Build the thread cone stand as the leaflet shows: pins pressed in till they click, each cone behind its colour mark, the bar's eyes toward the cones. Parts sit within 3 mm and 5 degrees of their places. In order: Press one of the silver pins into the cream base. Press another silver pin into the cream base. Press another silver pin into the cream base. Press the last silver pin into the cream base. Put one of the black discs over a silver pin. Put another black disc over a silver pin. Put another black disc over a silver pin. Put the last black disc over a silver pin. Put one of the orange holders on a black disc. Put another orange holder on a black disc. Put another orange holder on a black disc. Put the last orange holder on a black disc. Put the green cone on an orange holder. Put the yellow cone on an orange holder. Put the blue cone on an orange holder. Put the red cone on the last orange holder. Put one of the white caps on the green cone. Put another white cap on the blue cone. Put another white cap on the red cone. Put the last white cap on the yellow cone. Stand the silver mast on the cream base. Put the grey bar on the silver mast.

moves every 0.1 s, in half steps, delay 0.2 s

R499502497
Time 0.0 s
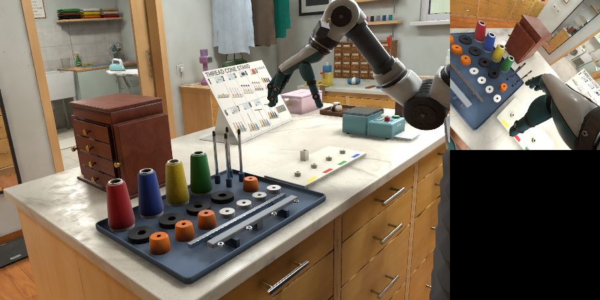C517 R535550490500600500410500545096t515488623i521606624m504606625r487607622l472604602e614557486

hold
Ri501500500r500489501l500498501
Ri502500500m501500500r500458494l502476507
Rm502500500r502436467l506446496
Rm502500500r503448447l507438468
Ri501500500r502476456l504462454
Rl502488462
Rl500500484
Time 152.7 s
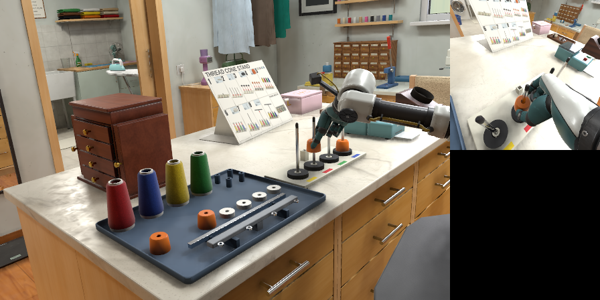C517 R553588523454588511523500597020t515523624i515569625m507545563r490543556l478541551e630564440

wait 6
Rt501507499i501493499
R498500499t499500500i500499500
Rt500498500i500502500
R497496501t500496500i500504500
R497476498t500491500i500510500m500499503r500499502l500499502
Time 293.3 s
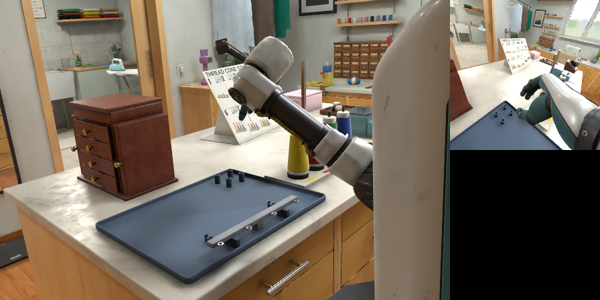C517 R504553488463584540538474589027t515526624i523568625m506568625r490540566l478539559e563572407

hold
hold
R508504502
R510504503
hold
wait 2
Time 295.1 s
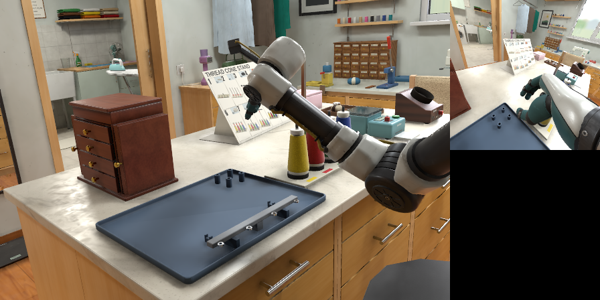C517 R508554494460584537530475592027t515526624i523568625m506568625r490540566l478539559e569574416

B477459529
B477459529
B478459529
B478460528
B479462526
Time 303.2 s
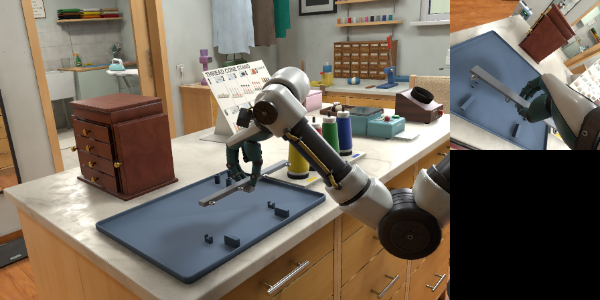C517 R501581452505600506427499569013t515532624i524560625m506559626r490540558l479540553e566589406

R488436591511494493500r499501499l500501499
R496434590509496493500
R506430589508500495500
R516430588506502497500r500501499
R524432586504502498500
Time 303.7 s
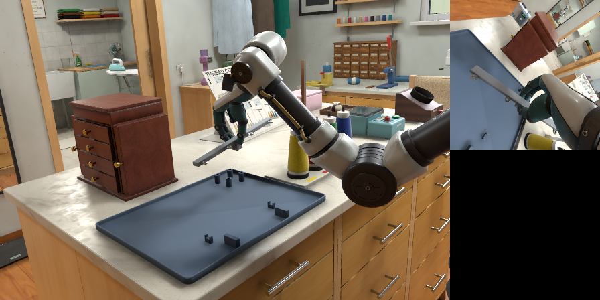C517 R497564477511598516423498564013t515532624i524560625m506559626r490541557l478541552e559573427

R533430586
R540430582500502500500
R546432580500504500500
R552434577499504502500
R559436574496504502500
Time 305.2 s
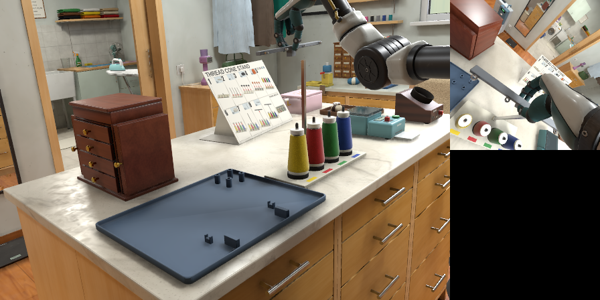C517 R539519534504600504429500570013t515532624i524560625m506559626r490542556l478541551e580527466

R512520503499500502500
R504508498
hold
hold
hold
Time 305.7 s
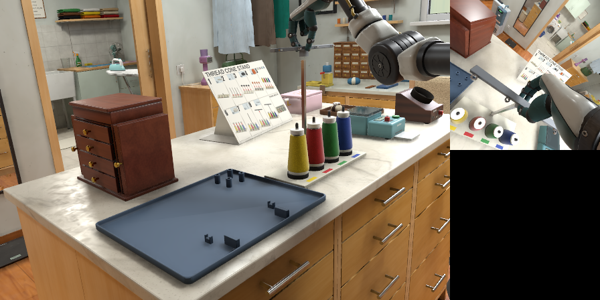C517 R550521540500600500430500571013t515532624i524560625m506559626r490542556l478541551e587527469

hold
Rt500516495i499493498m499490495r500501500
hold
hold
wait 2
R500502496
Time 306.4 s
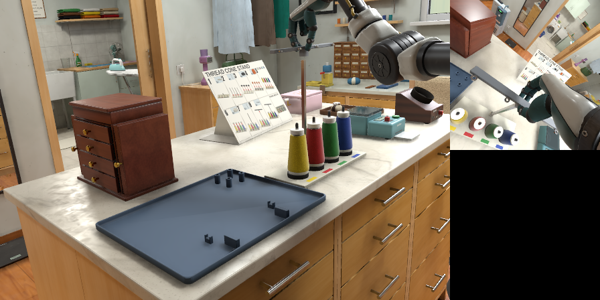C517 R549521540500600500430500571013t515532624i524560625m506559625r490543556l478541551e587527469

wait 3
R500506496503496499500
R500508496504492500500
R499512497
R500514496
R500514496
R500514496
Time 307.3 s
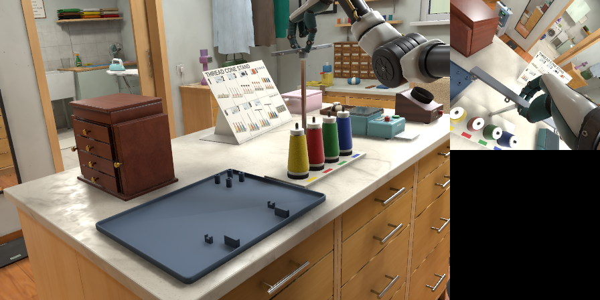C517 R549522540500600502428499569013t515532624i524560625m506559625r490543556l478541551e590529470

R500522496
R502528497
R502522497
hold
hold
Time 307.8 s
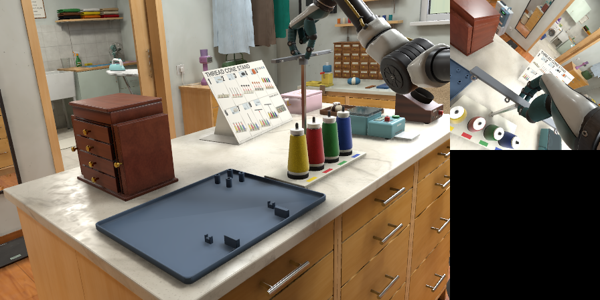C517 R549527540500600502427499569013t515532624i524560625m506559625r490543556l478541551e596532471

hold
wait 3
Rt500508498i499496499m500495498
Rt500501500i500499500m500499500
R499500497t500498500i500502500m500502500
R499498497t500496500i500505500m500504500
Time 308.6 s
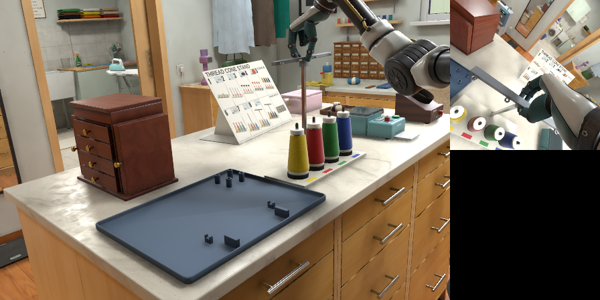C517 R549528540500600502427498569013t515531624i524560625m506559625r490543556l478541551e597533471

R499484497t500492500i500510500m500511500r500499502l500499501
R502466497m500510500r500500504l500499504
R506462497t500496500m500507500r500499504l500499503
R515470497m500502500r500497504l501499505
R540476503t500501500r500498504l501499504
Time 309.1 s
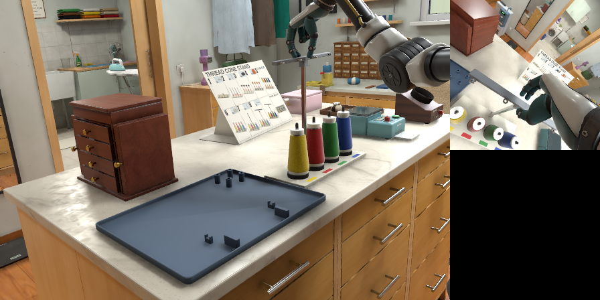C517 R549524540499600502427498569030t515524624i524569625m506569626r490542558l478541553e592530470

R565476508r500499505l501499504
R588474512l500500502
R600472512l500500501
R602472511r500500501l500500501
R596476510
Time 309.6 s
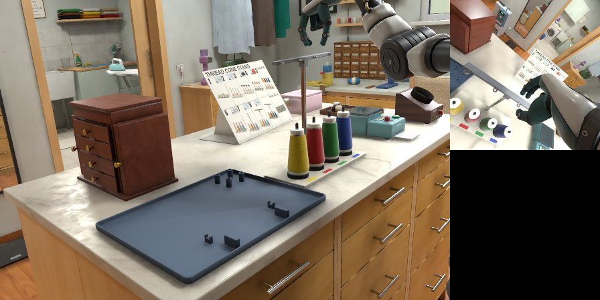C517 R561517542500600502427499569033t515523624i524570625m506571626r490540565l479539559e596525471

R575482507
R552488503
R524496498
hold
hold
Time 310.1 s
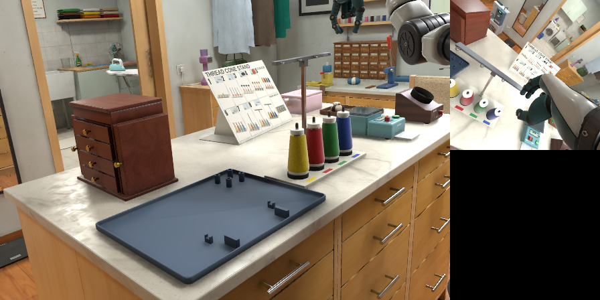C517 R583511546499600502427498569032t515523624i524570625m506571626r490540566l478539560e603518472

hold
hold
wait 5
R497504494
hold
hold
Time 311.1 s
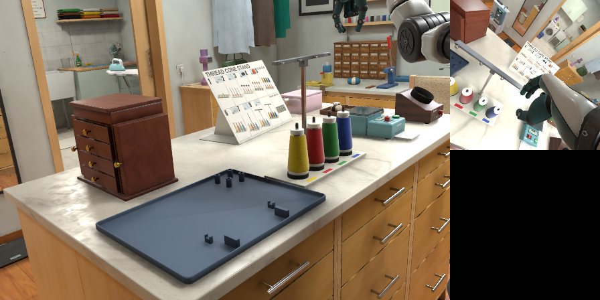C517 R584510546500600502427498569032t515523624i524570625m506571626r490540566l478539560e603517472

hold
hold
hold
hold
hold
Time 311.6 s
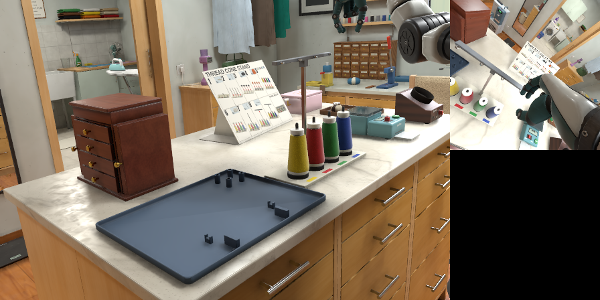C517 R584510546500600502427498569032t515523624i524570625m506571626r490540566l478539560e604518473

hold
hold
hold
hold
hold
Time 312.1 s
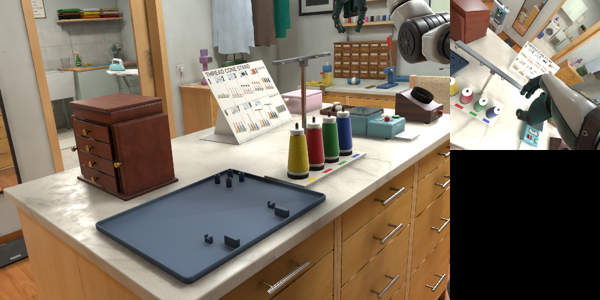C517 R584510546500600502427498569032t515523624i524570625m506571626r490540566l478539560e604518473

done
